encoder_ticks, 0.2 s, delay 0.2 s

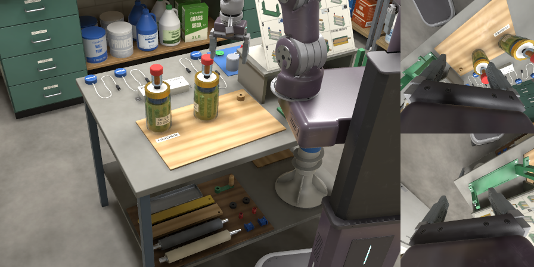R joints 17 17 11 110 0 41 -17, 403 -292 1142, 0 0 -100, 0 100 0, 94. L joints 21 15 23 112 0 31 -46, 371 304 1094, 0 0 -100, 42 91 -1, 94. Torso joints 852. Base. Camera -970 608 1879, 77 -12 -63, -14 -99 2
2240,2246,2177,3305,2047,2512,1857,94,2282,2216,2304,3326,2052,2396,1529,94,852,0,0,2048

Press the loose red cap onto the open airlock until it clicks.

done
